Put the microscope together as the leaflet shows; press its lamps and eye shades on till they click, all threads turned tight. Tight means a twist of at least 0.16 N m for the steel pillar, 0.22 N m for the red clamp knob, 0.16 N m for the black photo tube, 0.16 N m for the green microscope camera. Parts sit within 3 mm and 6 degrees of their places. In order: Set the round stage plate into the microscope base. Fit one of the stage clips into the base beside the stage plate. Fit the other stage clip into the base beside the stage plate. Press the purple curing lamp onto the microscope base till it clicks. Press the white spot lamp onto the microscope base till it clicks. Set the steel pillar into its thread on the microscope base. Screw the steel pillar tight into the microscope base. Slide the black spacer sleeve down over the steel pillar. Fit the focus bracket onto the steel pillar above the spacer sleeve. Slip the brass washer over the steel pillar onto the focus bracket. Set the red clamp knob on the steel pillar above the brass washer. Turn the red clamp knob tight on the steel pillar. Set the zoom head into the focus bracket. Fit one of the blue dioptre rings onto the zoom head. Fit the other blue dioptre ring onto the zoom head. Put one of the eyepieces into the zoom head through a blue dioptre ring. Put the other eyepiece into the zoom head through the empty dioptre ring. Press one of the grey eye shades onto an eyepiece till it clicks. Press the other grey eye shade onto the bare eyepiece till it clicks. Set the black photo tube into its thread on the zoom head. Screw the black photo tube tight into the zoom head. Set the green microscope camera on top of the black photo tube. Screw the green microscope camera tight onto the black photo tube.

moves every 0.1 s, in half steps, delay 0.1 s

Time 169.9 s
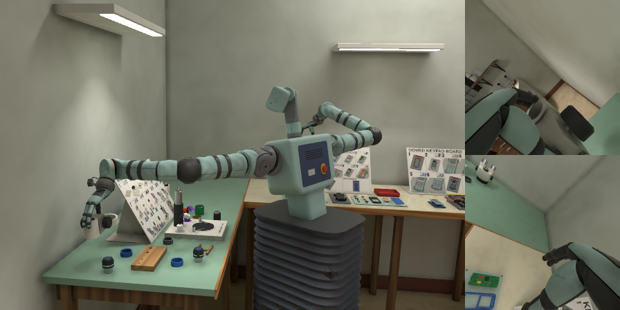C510 R607574795499600501422498563081t513490603i518589604m503590605e680560742 L386617564497599483511517598080t512509603i519409603m503414606e465575584

R503456503e504452505 L503450501e500468506
R504464500e504460505 L504456500e500472506
R504462500e502460506 L505456502e501472508
R503458501500500500500e502456506 L503450501e501466508
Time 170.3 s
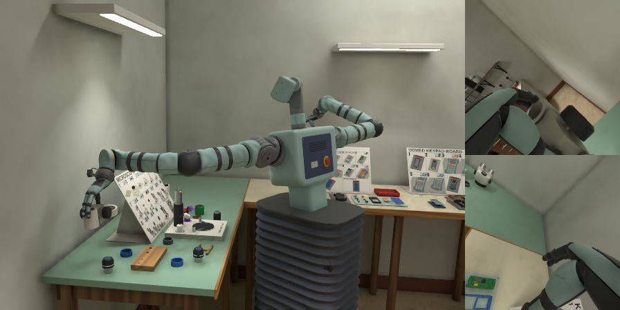C510 R607565796499600501422498563081t513490603i518589604m503590605e681551743 L386608564497599483511517598080t512509603i519409603m503414606e465568585

R503460501e500460506 L503454501e499468509
R504468500e502466504 L503462503e501472508
R503466501e502464504 L503458503t500474501i496536503m503527498e501470508
R503464501e502464506 L503456501e501470508
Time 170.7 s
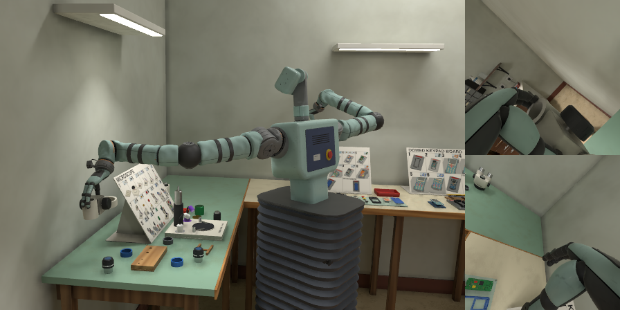C510 R607557796499600501422499563081t513490603i518589604m503590605e682542744 L386600564497599483511517598080t512509603i519409603m503414606e465562587

R505468502e502466504 L504460500e500472511
R505464502500500500500e502462504 L504456500i497534504e500468511
R504460500e500460504 L503454503e500464511
R504464500e500464504 L503456503e500466511
